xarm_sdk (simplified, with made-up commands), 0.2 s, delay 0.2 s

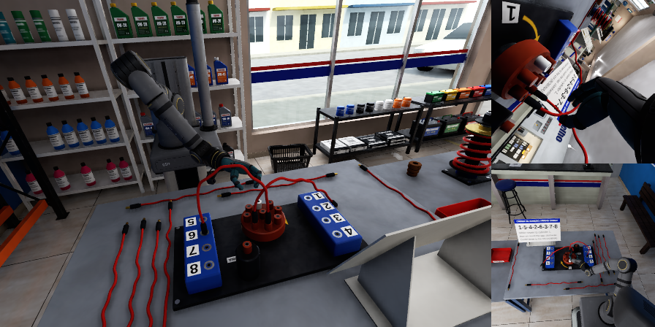R 525 205 167, 99 0 -14, 1 100 5, 28, tips 13 19 104, 18 60 105, 3 60 105. Base. Camera 1049 84 531, -85 19 -48, 25 97 -5
arm.set_servo_cartesian([525.3, 205.4, 166.9, 161.7, 81.4, 161.5])
arm.set_gripper_position(299)
arm.move_thumb(12.6, 18.8, 104.5)
arm.move_index(18.0, 59.9, 104.9)
arm.move_middle(3.1, 59.7, 105.5)
base.move(0.0, 0.0, 0.0)

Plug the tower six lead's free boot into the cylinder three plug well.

arm.set_servo_cartesian([477.6, 235.4, 160.8, 150.5, 74.1, 145.3])
arm.set_gripper_position(297)
arm.move_thumb(12.8, 18.8, 104.4)
arm.move_index(17.7, 60.6, 105.0)
arm.move_middle(2.7, 59.2, 105.4)
